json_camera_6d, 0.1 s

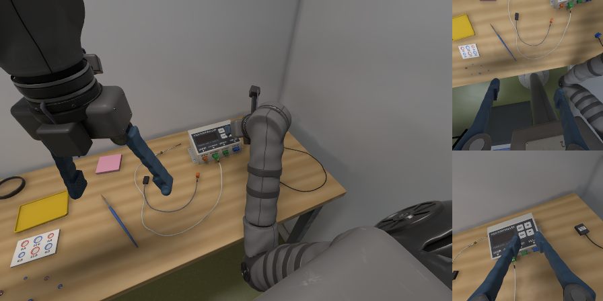R 30 -68 700, -25 -4 97, 96 -12 25, 32. L -164 56 335, 0 70 71, 100 -3 3, 124. Camera 578, 0 -70 -71
{"right": {"position": [0.030, -0.068, 0.700], "rotation": [-0.108, -0.991, -0.074, 0.962, -0.123, 0.245], "gripper": 0.032}, "left": {"position": [-0.164, 0.056, 0.335], "rotation": [-0.046, -0.714, 0.699, 0.999, -0.034, 0.030], "gripper": 0.124}}

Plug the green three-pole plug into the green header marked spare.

{"right": {"position": [0.003, -0.015, 0.682], "rotation": [-0.228, -0.972, -0.060, 0.933, -0.236, 0.270], "gripper": 0.032}, "left": {"position": [-0.164, 0.056, 0.335], "rotation": [-0.046, -0.714, 0.698, 0.999, -0.034, 0.031], "gripper": 0.124}}
